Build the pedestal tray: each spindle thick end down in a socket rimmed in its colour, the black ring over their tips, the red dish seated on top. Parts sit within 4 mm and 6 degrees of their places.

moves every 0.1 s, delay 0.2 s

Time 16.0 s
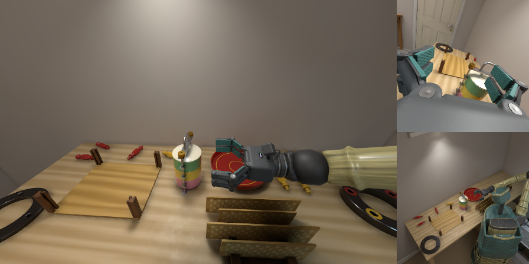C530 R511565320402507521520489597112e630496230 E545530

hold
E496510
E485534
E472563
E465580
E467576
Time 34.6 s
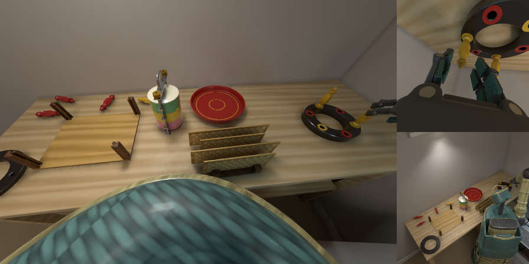C552 R665582334540569560418499557050e584455239 E535552

hold
R499498500
R499495500e499495501
R500490500e499489502
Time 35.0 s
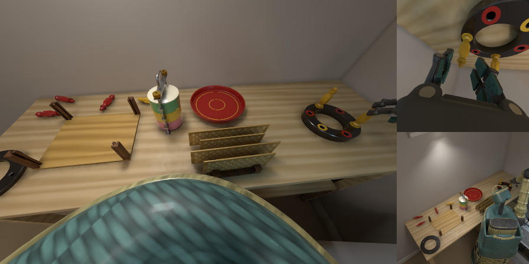C552 R665582333540569560418499557050e584455238 E535552

R500484500e500484502
R499480500e500480500
R499475500e501478496
R500473500e502477493
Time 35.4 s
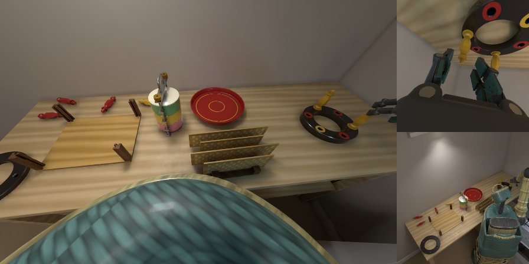C552 R665582333540569560418499557050e584454239 E535552

R500476500e501478496
R500479500e500479500
R500480501e500479501
R500479500e500479500
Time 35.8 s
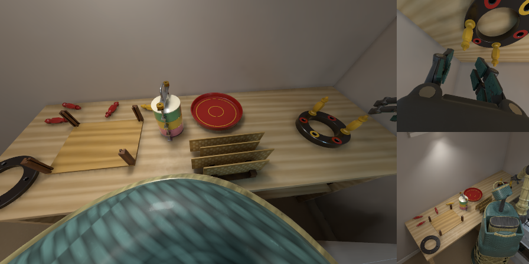C552 R665580333540569560418499557050e584454237 E535552

R500478499e500479499
R500479500e500479501
R499480500e500479501
R499479500e500479500
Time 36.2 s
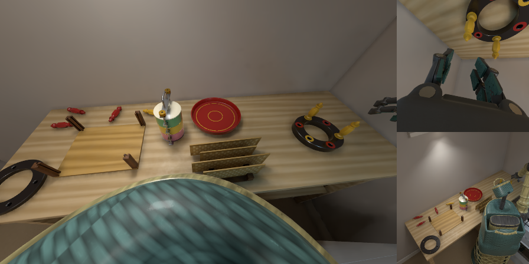C552 R665580333540569560418499557050e584454237 E535552

R500478500e500479500
R500478500e500479500
R500480500e500479501
R499479500e500479500
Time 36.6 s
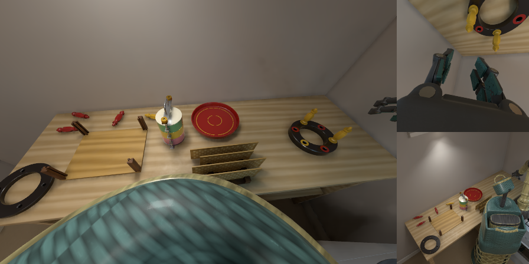C552 R665580333540569560418499557050e584454237 E535552

R499479500e500479500
R499480500e499480501
R500481500e500480502
R500480501e500479502
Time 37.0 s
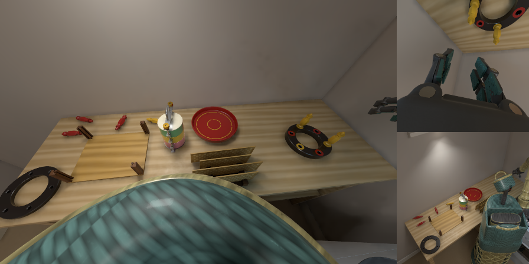C552 R665580333540569560418499557050e584454237 E535552

R500482500e499480505
R499486500e498483507
R499492500e499490505
R500497501e499497501
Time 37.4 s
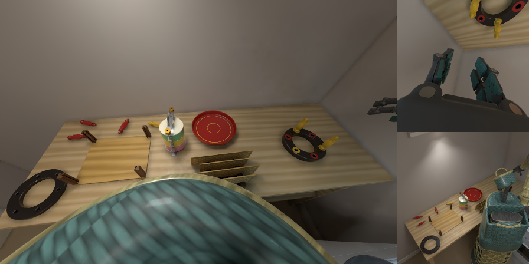C552 R665581333540569560418499557050e584454239 E535552

Re500501499
hold
hold
hold
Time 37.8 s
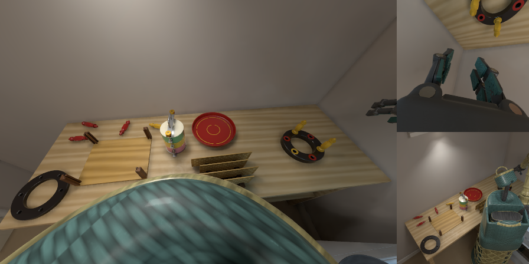C552 R665582333540569560418499557050e583455239 E535552

B498500499
B490500496
R499499499 B477500492
B464500488
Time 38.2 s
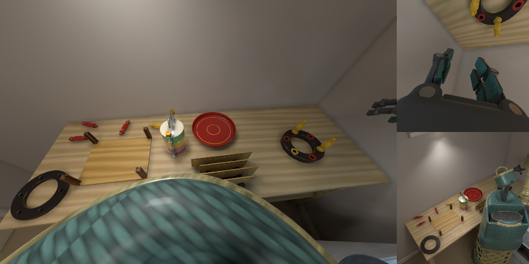C552 R665582333540569560418499557050e583455238 E535552

B452501483
B444501480
B440501480
R500500500 B438501479
